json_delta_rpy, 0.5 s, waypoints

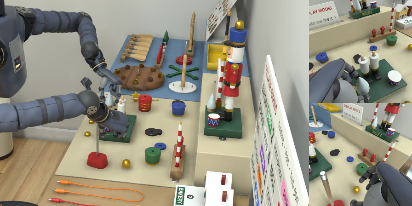R 500 -258 142, -16 40 -90, 93 38 0, 26, tips 15 18 124, 15 76 125, 6 43 74, -10 41 66, -21 39 60. L 448 76 97, -4 -43 -90, -99 10 0, 16, tips 15 -25 124, 15 -67 125, 6 -45 62, -10 -42 56, -22 -42 51. Base. Camera 668 -1728 953, -2 90 -42, 100 5 5

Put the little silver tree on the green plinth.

{"right": {"position": {"x": 0.0, "y": -0.2, "z": 0.1}, "thumb": {"thumb_x": 0.1, "thumb_y": -0.2, "thumb_z": 0.0}, "index": {"index_x": 0.0, "index_y": -0.4, "index_z": 0.0}, "middle": {"middle_x": 0.0, "middle_y": -0.1, "middle_z": -0.3}, "ring": {"ring_x": 0.0, "ring_y": 0.0, "ring_z": -0.4}, "little": {"little_x": 0.2, "little_y": 0.0, "little_z": 0.1}}, "left": {"position": {"x": -0.1, "y": 0.9, "z": -23.4}, "rotation": {"roll": 0.0, "pitch": -0.1, "yaw": 0.1}, "grip": 0.01, "thumb": {"thumb_x": 0.0, "thumb_y": -6.7, "thumb_z": -1.9}, "index": {"index_x": 1.0, "index_y": 7.7, "index_z": -1.9}, "middle": {"middle_x": 0.0, "middle_y": 0.0, "middle_z": -0.1}, "ring": {"ring_x": 0.5, "ring_y": 1.3, "ring_z": 1.2}, "little": {"little_x": 0.5, "little_y": 0.4, "little_z": 0.0}}}
